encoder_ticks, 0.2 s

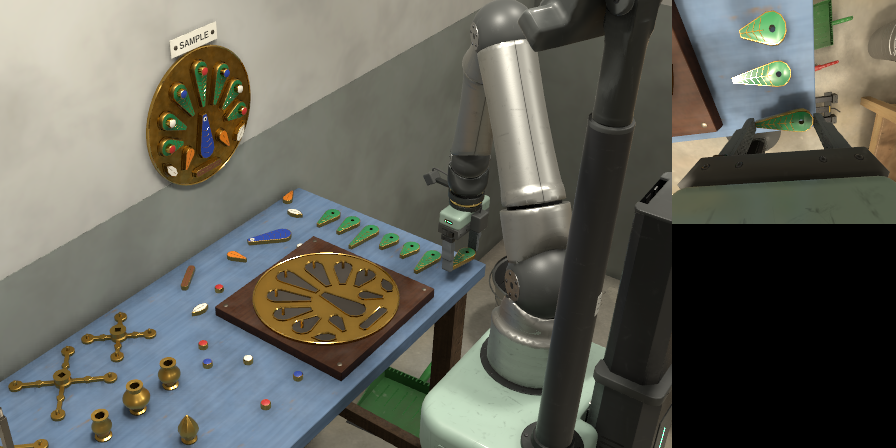R joints 37 32 -8 126 11 23 -51, 330 -280 39, 0 0 -100, -5 -100 0, 82. Torso joints 486. Camera -382 1093 1124, 50 -67 -55, -80 -60 0
2470,2408,1957,3483,2174,2308,1467,82,486

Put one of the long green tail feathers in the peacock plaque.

2432,2361,1969,3491,2134,2344,1444,72,486
